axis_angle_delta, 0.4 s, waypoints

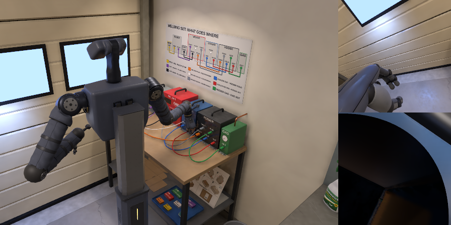R 302 -698 870, 42 -9 -90, -91 -2 -42, 11, tips 9 33 124, 24 58 126, 6 60 126, -11 43 56, -22 42 51. L 290 200 987, 16 -11 -98, -87 -49 -9, 23, tips 15 -28 124, 23 -66 125, 6 -66 125, -10 -40 66, -21 -39 59. Base. Camera -1168 475 1938, 75 -50 -44, -54 -84 3

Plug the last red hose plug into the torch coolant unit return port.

right position: 0.0 0.1 0.0; gripper: 2.4; thumb: 0.2 -0.7 0.0; index: 0.0 0.9 0.0; middle: 0.0 0.7 0.0; ring: 0.0 -0.1 0.2; little: 0.1 -0.1 0.0
left position: 0.0 0.1 0.0; gripper: 2.4; thumb: 0.0 0.0 0.0; index: 0.0 0.0 0.0; middle: 0.0 0.0 0.0; ring: 0.0 0.0 0.0; little: 0.0 0.0 -0.1
base: 0.0 0.0 0.0
